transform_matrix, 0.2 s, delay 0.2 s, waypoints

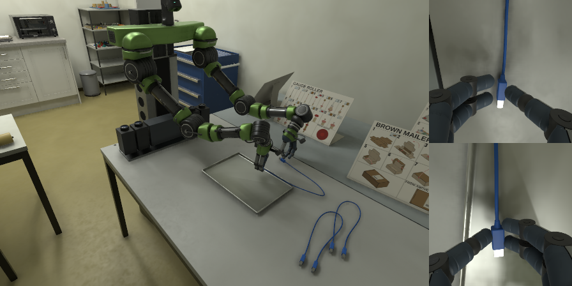R 690 4 771, 0 0 -100, 17 -99 0, 10, tips 0 -17 144, 12 10 146, -12 10 146. L 717 194 759, 5 -13 -99, -24 -96 11, 12, tips 0 14 144, 12 -16 146, -12 -16 146. Base. Camera 1180 -867 1479, -58 63 -51, 73 69 3
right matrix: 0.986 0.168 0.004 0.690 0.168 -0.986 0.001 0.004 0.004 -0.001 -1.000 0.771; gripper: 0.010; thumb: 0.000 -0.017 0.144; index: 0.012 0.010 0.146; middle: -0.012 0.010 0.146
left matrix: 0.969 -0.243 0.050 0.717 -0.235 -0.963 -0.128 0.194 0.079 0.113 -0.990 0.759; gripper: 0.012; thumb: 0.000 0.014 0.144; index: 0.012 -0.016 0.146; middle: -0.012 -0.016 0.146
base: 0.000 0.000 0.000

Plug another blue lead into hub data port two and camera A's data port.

right matrix: 0.988 0.155 0.002 0.691 0.155 -0.988 -0.001 0.004 0.001 0.002 -1.000 0.770; gripper: 0.000; thumb: 0.000 -0.007 0.140; index: 0.012 0.002 0.142; middle: -0.012 0.003 0.143
left matrix: 0.966 -0.248 -0.075 0.718 -0.259 -0.924 -0.280 0.201 0.000 0.290 -0.957 0.743; gripper: 0.015; thumb: 0.000 0.017 0.146; index: 0.012 -0.016 0.147; middle: -0.012 -0.016 0.147
